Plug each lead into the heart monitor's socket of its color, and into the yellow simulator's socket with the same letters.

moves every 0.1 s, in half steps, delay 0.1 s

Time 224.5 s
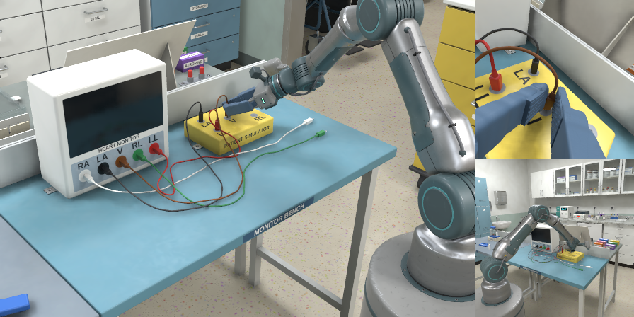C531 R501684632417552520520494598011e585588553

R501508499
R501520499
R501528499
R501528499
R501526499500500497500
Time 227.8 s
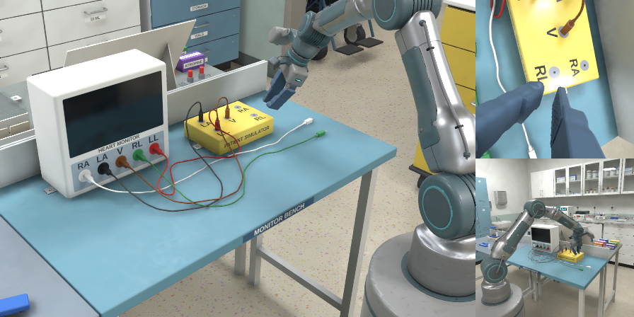C531 R533681637461590517476472593017e590581547

R546502519512486464500
R546502519512486464500
R546500519512486464500
R546500519512486464500
R547500521512486464500
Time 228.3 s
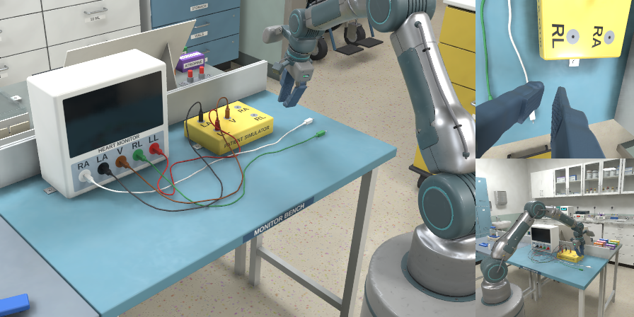C531 R544682643488596523456474586017e588582547

R546502519512486464500
R546502519512484464500
R544504521512484464500
R544508521512486464500
R540516516512486464500
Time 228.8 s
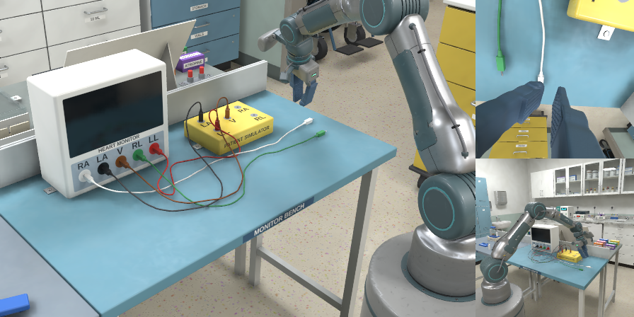C531 R556683649514593533437482576017e585584548

R534522514511486466500
R521526510510490473500
R513524507507494484500
R506516500504498493500
hold
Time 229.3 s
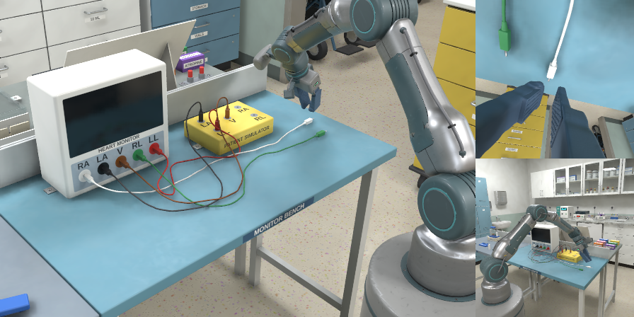C531 R562690652530586542428492569017e581588550

hold
R501496499
R501500499
R501514501500498500500
R500530503
R500536503
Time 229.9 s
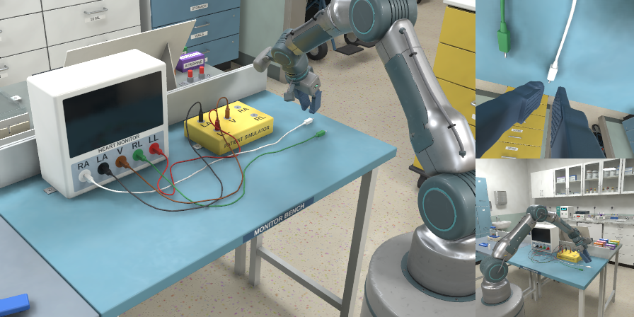C531 R562691652531585542427492568017e581588551

R500532500
R500524497
R500516497
R501512499
R501510499
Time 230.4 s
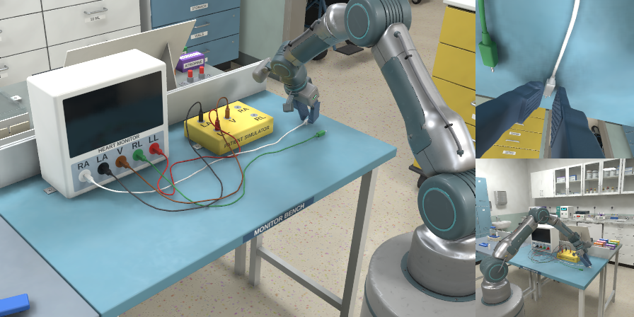C531 R562699652531585542427492568017e579592553

hold
hold
R501502499499500501483
hold
R501502499500500500500
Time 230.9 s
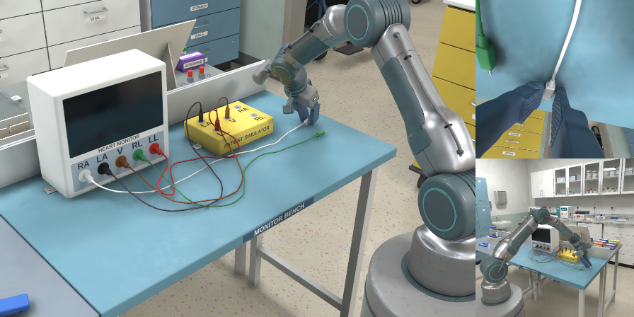C531 R562700652530585542427492568017e579592554

hold
hold
hold
R500480497499502504500
R499460496496506510500
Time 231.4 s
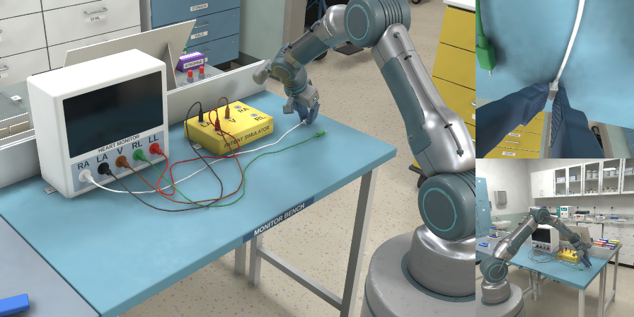C531 R562700652530585542427492568010e579592554

R496446496493510521500
R493448496490512530500
R490450496489514534500
R484452496488514536500
R477454495488514536500
